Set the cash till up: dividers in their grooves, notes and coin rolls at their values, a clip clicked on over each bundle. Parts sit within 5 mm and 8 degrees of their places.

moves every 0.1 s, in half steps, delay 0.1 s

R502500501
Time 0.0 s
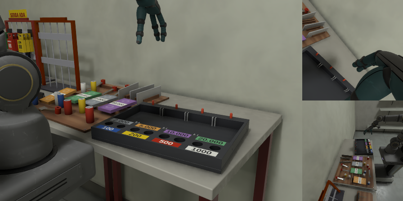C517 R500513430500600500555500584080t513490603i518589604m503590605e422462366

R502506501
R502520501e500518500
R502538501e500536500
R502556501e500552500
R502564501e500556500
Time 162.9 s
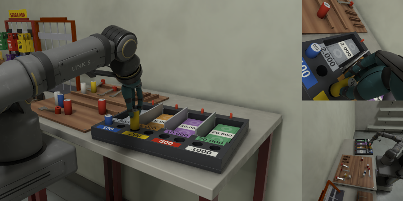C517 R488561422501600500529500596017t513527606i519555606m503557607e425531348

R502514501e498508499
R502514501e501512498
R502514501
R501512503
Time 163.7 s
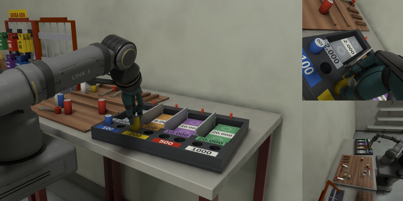C517 R488565423501600500529500596017t513527606i519555606m503557607e424534347

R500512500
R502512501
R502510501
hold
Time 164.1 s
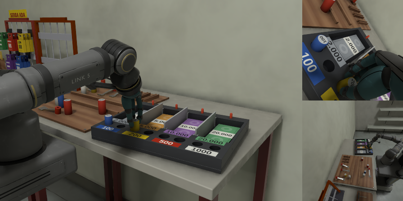C517 R488568422501600500529500596017t513527606i519555606m503557607e424534347

hold
R501502503
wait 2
Rt500509498i499496499m501495499
Rt500503500i500499500m500498500
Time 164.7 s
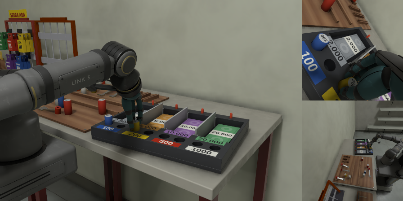C517 R488568422501600500529500596019t512525606i519556607m503558607e424534347

Rt500499500i500501500m500501500
Rt500499500i500502500m500501500
Rt500498500i500502500m500502500
Ri500503500m500503500
Rt500494499i500505499m500505499
Rt500492499i499505499m500505499
Rt500494498i499502499m501501498
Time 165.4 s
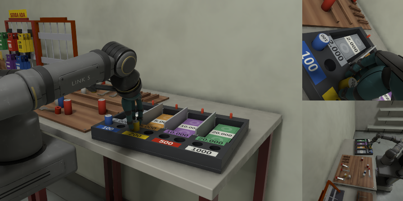C517 R488568422501600500529500596026t512522606i519560606m503562607e424534347

Rt500497499m501498499
Ri499499500m501497500
Rt500501500i499499500m500497500
hold
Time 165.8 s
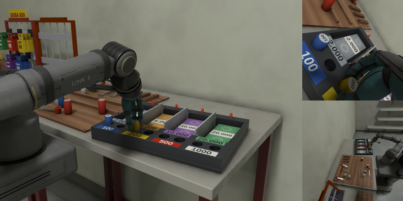C517 R488568422501600500529500596030t512518604i518561605m504561606e424534347

hold
hold
R502478501t500498500i500502500m500502500
R501458506
R497446527500502500500
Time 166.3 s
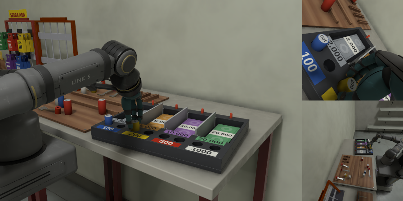C517 R488566423501600500529500596031t512518605i518562605m503561606e424533347

R492448555500504500500m500501500
R485460588500506500500
R477474614500508500500e555442529
R468486628500508500500
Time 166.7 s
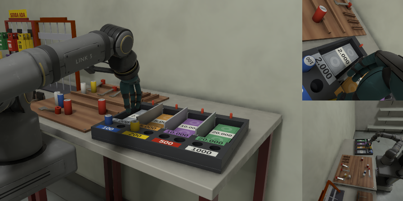C517 R486558434501600499532500595033t512517605i518562605m503562606e430525350

R461494630500508500500
R453498629502510501500
R445502627502510501500
R435504623503510499500
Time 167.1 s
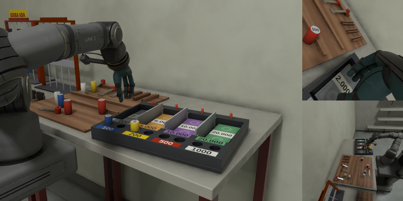C517 R478557456501600499538501593033t512517605i518562605m503562606e439512359

R427504617503510499500
R420504610503510499500
R411504604502510501500
R403502596502510501500
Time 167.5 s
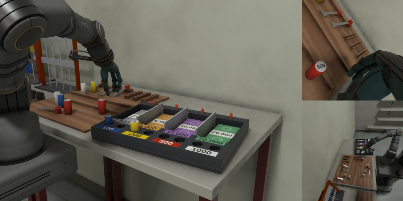C517 R465558474501600499543500590033t512517605i518562605m503562606e442496374

R395502589502510501500
R390502578502510501500
R386504571502508501500
R381504563501508503500e478462584
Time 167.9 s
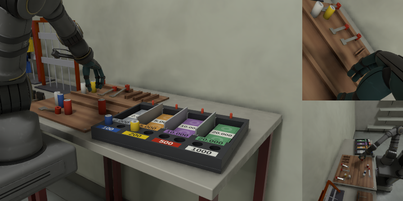C517 R447558488501600499548500587033t512517605i518562605m503562606e437485390

R378504558501508503500e490474580
R376506550501510503500e496482582
R381510541502510501500e487484580
R402518528e475484567
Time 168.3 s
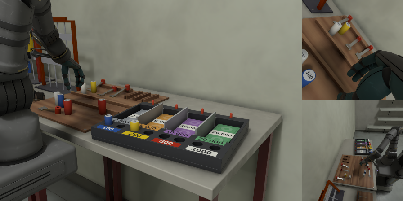C517 R426560496501600499553501585033t512517605i518562605m503562606e435481404

R430522518502504501500
R463518509
hold
hold
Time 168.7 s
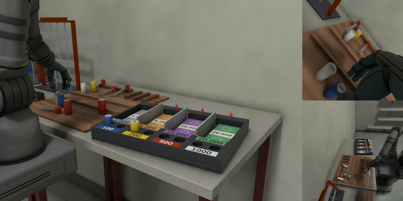C517 R417563499500600499555500584033t512517605i518562605m503562606e430479411

hold
hold
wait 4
R502514497
R502526497
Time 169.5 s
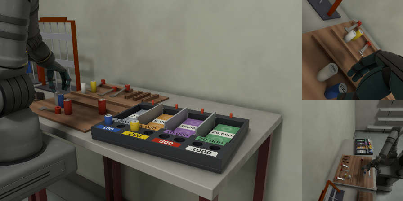C517 R417563499500600500554500584033t512517605i518562605m503562606e429479411

R502536497
R501536498
R501524498
hold
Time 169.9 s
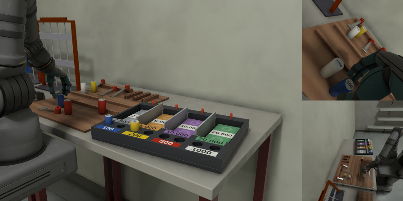C517 R417569498500600499554500584033t512517605i518562605m503562606e425478413

R503504499
hold
hold
hold
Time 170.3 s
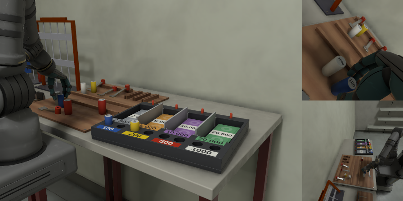C517 R417569498500600500555500584033t512517605i518562605m503562606e425478413

Rt501507501i501496501m500496501
hold
Rt501507500m500495500
Rt501509499i500495500m500494499
Rt501510499i500494500m500494499
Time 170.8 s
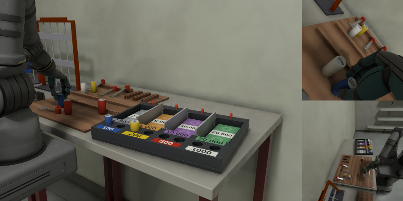C517 R417569498500600500555500584020t513525605i518558606m503557606e425478413

Rt501509499i500494499m500494499
Rt500510498i500493499m500494499
Rt500512497i500493498
Rt499513497
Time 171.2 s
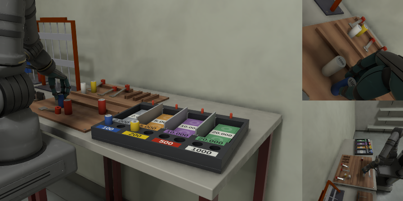C517 R417569498500600500555500584015t514527605i519555607m503555606e425478413

Rt498513496
hold
Ri499495499m500494498
hold
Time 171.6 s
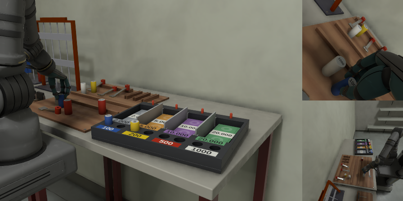C517 R417569498500600500555500584015t512528605i519555606m503556607e425478413

hold
R502476501
R504452501
R519426496502498501500
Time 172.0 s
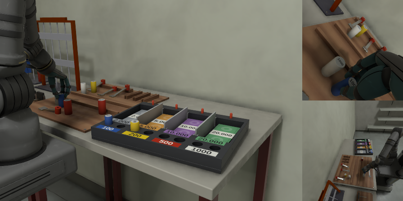C517 R417566498500600500555500584015t512528605i519555606m502556607e428478412

R543418490502496501500e579528442
R573424481501490498500
R600440473501486498500
R616460462500484500500
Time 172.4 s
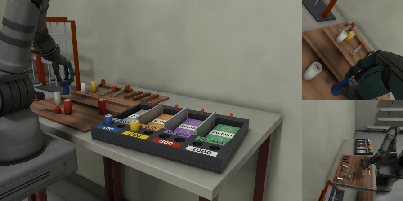C517 R426554496500600500550500586015t512528605i519555606m502556607e442484401

R623474452500482500500
R621484444500480500500
R617490436499480497500
R611494427499478497500
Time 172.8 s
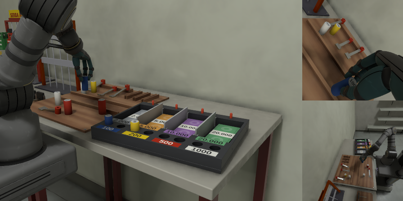C517 R447550487500600501541500591015t512528605i519555606m502556607e453497385

R605494418499478497500
R595494407498478499500
R588494400498478499500
R576496392498478499500
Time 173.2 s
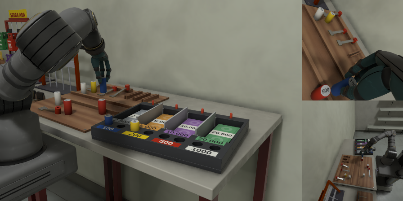C517 R463549473500600501529499596015t512528605i519555606m502556607e455514369

R568496387498478499500
R556496379498480499500
R547498375498480499500
R536504373498480499500
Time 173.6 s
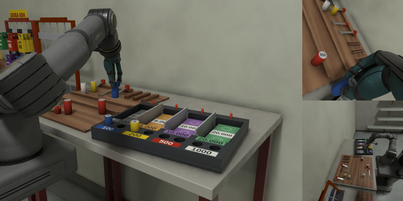C517 R474549453500600501517499599015t512528605i519555606m502556607e448530357

R528514375498480499500
R519530381498482499500e439576465
R512544395497486501500e443574474
R507554428497490501500
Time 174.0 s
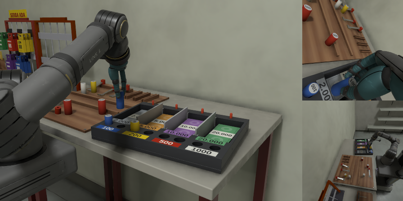C517 R478553433501600502506498600015t512528605i519555606m502556607e438543351

R504552462
R502540487
hold
hold
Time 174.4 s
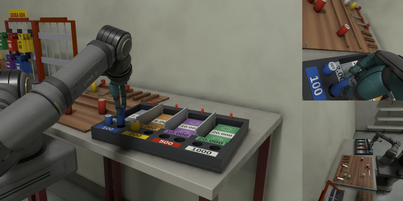C517 R478560428501600501504499600015t512528605i519555606m502556607e434549349

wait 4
R501500503
hold
hold
R501502503
R499506502503500499500
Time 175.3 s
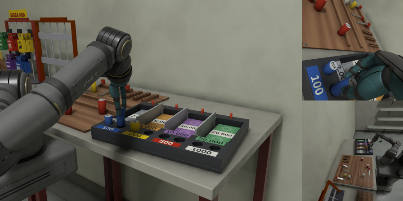C517 R478561428501600501504499600015t512528605i519555606m502556607e434549349

R498510503504500501500
R499512502
R501512503
R502512501
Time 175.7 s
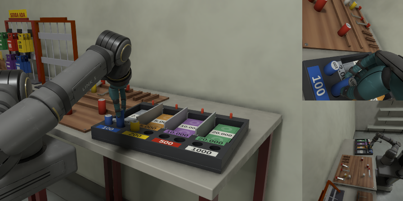C517 R478563428500600503504497600015t512528605i519555606m502556607e433551349

R502512501
R502512501
R502512501
R501512503
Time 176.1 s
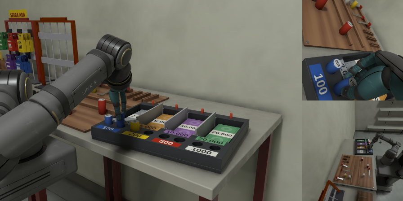C517 R478565428500600503504497600015t512528605i519555606m502556607e432552349

R501514503
R501514503
R502514501
R500512500e492498497
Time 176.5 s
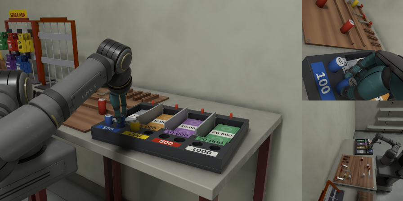C517 R478567429500600503504497600015t512528605i519555606m502556607e431553349

R500510500e491494496
hold
hold
hold
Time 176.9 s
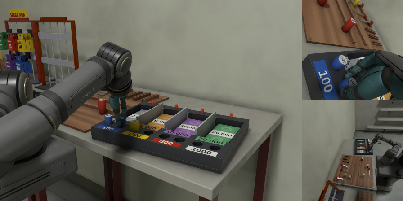C517 R478568428500600503504497600015t512528605i519555606m502556607e430552349

Rt500509497i499496499m501495498
Rt500503500i500499500m500498500
Rt500499500i500501500m500501500
Rt500499500i500501500m500501500
Rt500498500i500502500m500502500
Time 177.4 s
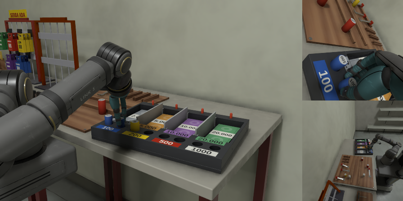C517 R478568428500600503504497600018t512526605i519557607m502558607e430552349

Rt500498500i500503500m500503500
Rt500493499i500505499m500505499
Ri499504499m501504499
Ri499501499m501500498
Rm501498499
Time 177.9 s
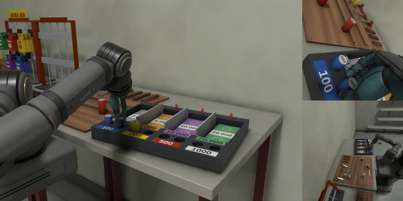C517 R478568428500600503504497600028t512520605i518561606m503562606e430552349

Ri499498500
Rt501500500
Rm500499500
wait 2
R501476503t500496500i500504500m500504500
R500454507
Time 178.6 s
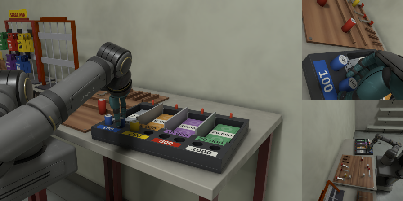C517 R478568428500600503504497600028t513519604i518559606m503560605e430552349

R493436529
R484436557
R474450590
R464468615e574442533
